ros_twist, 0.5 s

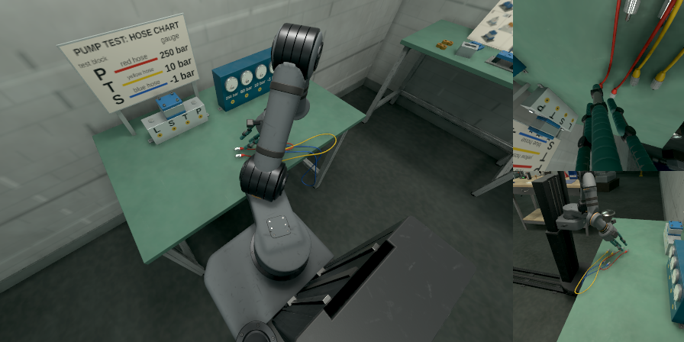R 492 -205 866, 51 31 -80, -74 -32 -59, 37. Base. Camera -4 126 1518, 44 -34 -83, -61 -79 0

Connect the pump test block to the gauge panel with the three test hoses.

twist: {linear: {x: 0.017, y: 0.014, z: -0.023}, angular: {x: -0.01, y: -0.24, z: 0.32}}
gripper: {position: 0.037}
cmd_vel: {linear: {x: 0.000, y: 0.000}, angular: {z: 0.000}}
